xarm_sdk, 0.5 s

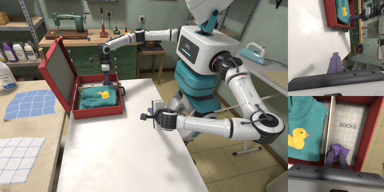R 598 -186 43, 0 10 -99, -3 -99 -10, 16. L 394 182 109, -2 -82 -58, -2 -58 82, 0. Base. Camera 618 729 681, -24 -74 -63, -96 26 7
right.set_servo_cartesian([597.9, -186.0, 42.8, -174.1, 0.0, -1.6])
right.set_gripper_position(108)
left.set_servo_cartesian([393.6, 182.2, 108.6, 125.3, -0.1, -1.4])
left.set_gripper_position(0)
base.move(0.0, 0.0, 0.0)

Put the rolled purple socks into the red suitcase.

right.set_servo_cartesian([597.8, -187.9, 37.0, -168.7, -0.1, -1.6])
right.set_gripper_position(95)
left.set_servo_cartesian([393.5, 182.1, 108.5, 125.3, -0.1, -1.4])
left.set_gripper_position(7)
